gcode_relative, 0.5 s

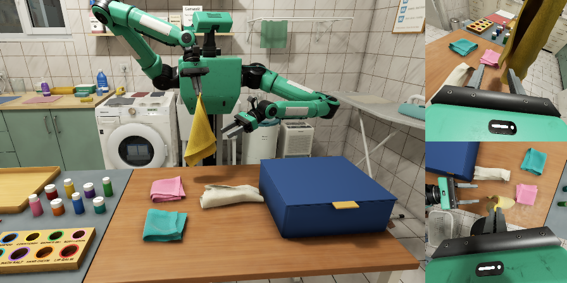R 452 -62 1183, 38 18 -91, 43 -90 0, 3. L 489 50 1021, 32 -87 -37, -94 -35 2, 50. Base. Camera 1455 -65 1391, -92 5 -39, 6 100 0

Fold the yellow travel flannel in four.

T1 G91 G1 X0.0 Y0.0 Z0.0 A0.0 B0.0 C0.0 S3.1
T2 G91 G1 X-0.4 Y-10.8 Z-6.8 A0.1 B-0.4 C0.0 S42.8
